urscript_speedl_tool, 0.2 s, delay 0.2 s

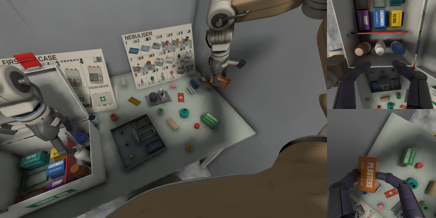R 248 393 442, 29 96 4, -58 21 -79, 38, tips 0 -61 146, 0 -6 135. L -294 392 170, 0 100 0, -38 0 92, 49, tips 0 33 146, 0 -32 146. Base. Camera 565, 0 80 61, 100 0 0

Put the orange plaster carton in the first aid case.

speedl(in_tool([-0.085, 0.105, -0.045, -0.10, -0.01, 0.42]), a=5) # right
rq_move(209) # right
set_thumb([0.000, 0.000, 0.000]) # right
set_index([0.000, 0.000, 0.000]) # right
speedl(in_tool([0.002, 0.001, 0.001, 0.00, 0.00, 0.00]), a=5) # left
rq_move(156) # left
set_thumb([0.000, 0.000, 0.000]) # left
set_index([0.000, 0.000, 0.000]) # left
set_base([0.000, 0.000, 0.00])
